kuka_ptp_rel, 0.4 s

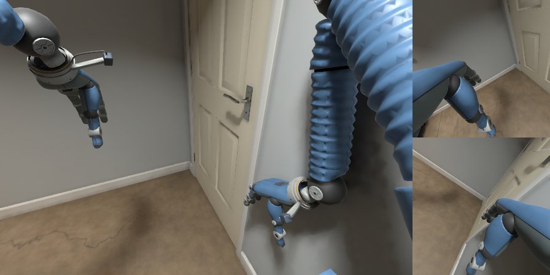R joints 133 14 -24 144 -29 51 3, 431 -417 657, 0 0 -100, 100 0 0, 154, tips 26 -17 196, 37 167 199, 7 168 200, -22 168 194. L joints 147 8 34 95 115 37 -115, 750 74 992, 2 -2 -100, -100 0 -2, 152, tips 27 14 197, 37 -163 200, 7 -164 200, -22 -165 194. Torso joints 79. Head -23 29. Camera 102 -38 1268, 80 -35 -50, -40 -92 0

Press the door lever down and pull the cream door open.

R: PTP_REL {A1 0.12, A2 -0.05, A3 -0.01, A4 0.02, A5 -0.02, A6 -0.11, A7 0.05}
L: PTP_REL {A1 5.48, A2 -9.00, A3 -7.65, A4 5.99, A5 -11.48, A6 -18.66, A7 23.04}
L: GRIP(114.1)
L: SET_thumb({thumb_x 0.3, thumb_y -15.3, thumb_z 0.3})
L: SET_index({index_x -0.1, index_y 15.7, index_z 0.4})
L: SET_middle({middle_x 0.1, middle_y 15.2, middle_z -0.1})
L: SET_ring({ring_x 0.1, ring_y 15.6, ring_z 0.0})
